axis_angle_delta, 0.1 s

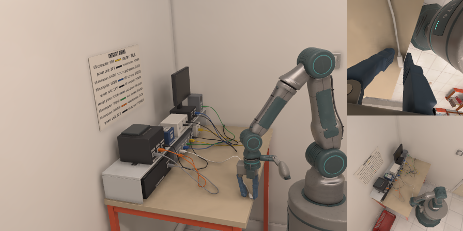R 285 170 828, -4 0 -100, -99 -11 4, 26. Base. Camera -30 1352 1594, 46 -83 -31, -88 -46 -8

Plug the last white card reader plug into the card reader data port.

position: -0.1 -0.1 -0.7; rotation: -0.21 0.98 0.03 1.1; gripper: 2.1
base: 0.0 0.0 0.0
